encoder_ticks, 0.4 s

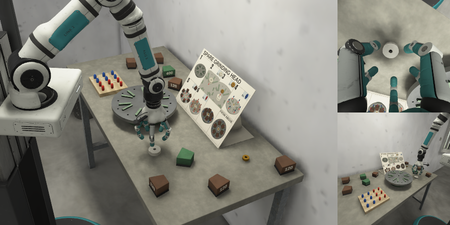R joints -28 43 120 0 17 -62, 436 201 91, -1 0 -100, 0 100 0, 85, tips 0 -56 147, 45 -15 147, 28 38 147, -28 38 147, -45 -15 147. Torso joints 822. Base. Camera 543 -1016 1082, -3 81 -58, 100 5 2
1730,2542,3410,2051,2243,1340,85,0,-56,147,45,-15,147,28,38,147,-28,38,147,-45,-15,147,822,0,0,2048

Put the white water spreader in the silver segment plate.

1740,2612,3379,2048,2202,1332,72,0,-45,147,41,-14,147,26,35,147,-26,35,147,-41,-14,147,822,0,0,2048
